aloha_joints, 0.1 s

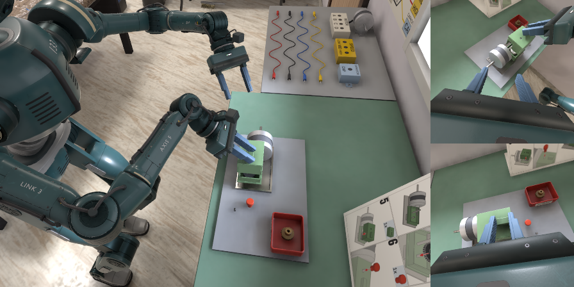R joints 73 13 -78 89 28 -82 -108, 600 1 907, 73 1 -68, 2 -100 1, 26. L joints 54 55 -45 101 -92 63 -21, 544 201 942, 41 -59 -70, -82 -57 0, 60. Torso joints 330. Base. Camera 635 -497 1531, -16 63 -76, 98 18 -5
[0.946, 0.963, -0.791, 1.762, -1.602, 1.105, -0.366, 0.55, 1.267, 0.231, -1.367, 1.560, 0.487, -1.437, -1.877, 0.23, 0.330, 0.000, 0.000, 0.000]

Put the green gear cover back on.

[0.946, 0.963, -0.791, 1.762, -1.602, 1.105, -0.366, 0.55, 1.245, 0.233, -1.381, 1.553, 0.464, -1.414, -1.865, 0.00, 0.331, 0.000, 0.000, 0.000]
